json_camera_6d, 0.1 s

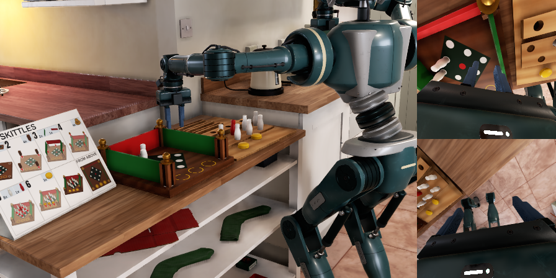R 472 -370 1945, 4 95 30, 89 -17 43, 110. L -115 -52 1641, 3 95 30, 92 -14 36, 35. Base. Camera 1295, -4 -95 -30
{"right": {"position": [0.472, -0.370, 1.945], "rotation": [-0.460, -0.246, 0.853, 0.887, -0.173, 0.428], "gripper": 0.110}, "left": {"position": [-0.115, -0.052, 1.641], "rotation": [-0.385, -0.262, 0.885, 0.922, -0.145, 0.358], "gripper": 0.035}, "base": [0.000, 0.000, 0.000]}

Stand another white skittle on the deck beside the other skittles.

{"right": {"position": [0.472, -0.370, 1.945], "rotation": [-0.460, -0.246, 0.853, 0.887, -0.172, 0.428], "gripper": 0.110}, "left": {"position": [-0.079, -0.063, 1.674], "rotation": [-0.376, -0.264, 0.888, 0.926, -0.151, 0.347], "gripper": 0.035}, "base": [0.000, 0.000, 0.000]}
